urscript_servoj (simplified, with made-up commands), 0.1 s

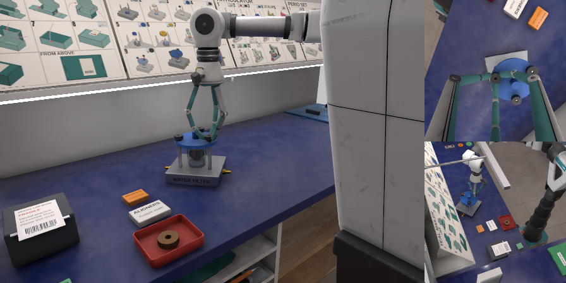R joints 83 43 -82 86 -96 92 -140, 565 -184 144, 0 0 -100, 100 3 0, 21, tips 0 -17 198, 17 8 199, -13 8 199. Torso joints 452. Base. Camera -56 272 408, 75 -56 -35, -60 -80 -2
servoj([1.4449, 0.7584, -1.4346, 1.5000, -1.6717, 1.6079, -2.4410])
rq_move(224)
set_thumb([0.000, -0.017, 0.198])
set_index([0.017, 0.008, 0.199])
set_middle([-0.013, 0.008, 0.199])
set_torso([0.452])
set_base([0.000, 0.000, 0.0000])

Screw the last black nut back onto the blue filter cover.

servoj([1.4283, 0.7589, -1.4125, 1.5036, -1.6848, 1.6174, -1.7863])
rq_move(246)
set_thumb([0.000, -0.004, 0.195])
set_index([0.000, 0.000, 0.192])
set_middle([0.002, -0.001, 0.193])
set_base([0.000, 0.000, 0.0001])
